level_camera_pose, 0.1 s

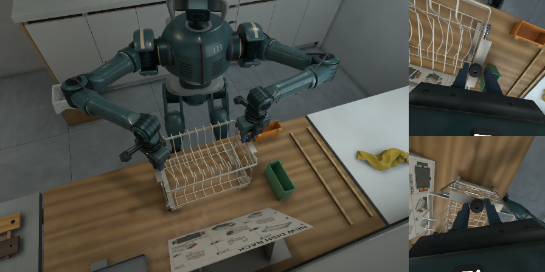R -144 764 411, 0 100 0, -76 0 65, 34. L 185 765 527, 1 100 0, 91 -1 41, 34. Base. Camera 1000, 2 82 57, 100 -3 0
R464691353500600500424500565034 L546691382501600500591499541034 B500500500

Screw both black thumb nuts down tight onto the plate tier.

R464691353500600500402500521034 L546691382500600500562499578034
